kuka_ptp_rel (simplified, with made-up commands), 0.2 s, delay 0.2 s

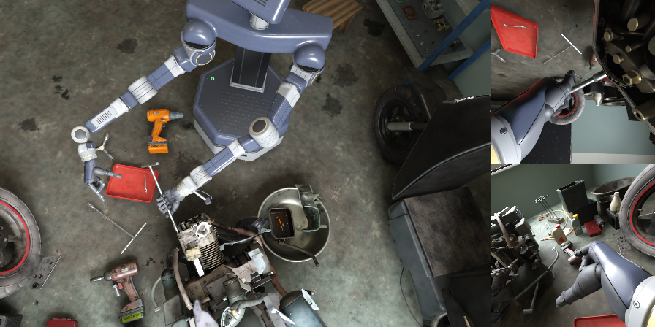R joints 56 59 -39 31 94 -67 -16, 614 -466 346, 24 78 -58, 95 -32 -2, 69, tips 15 -12 123, 15 101 125, 6 44 75, -10 40 66, -22 39 60. L joints -26 76 -123 23 124 -1 -158, 695 -251 359, 87 -49 12, 13 44 89, 0, tips 54 -100 78, 23 -47 56, 5 -45 53, -12 -42 47, -29 -42 44. Torso joints 22. Base. Camera 930 -4 1641, -38 4 -92, -16 98 11

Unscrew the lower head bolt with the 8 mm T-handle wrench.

R: GRIP(69.2)
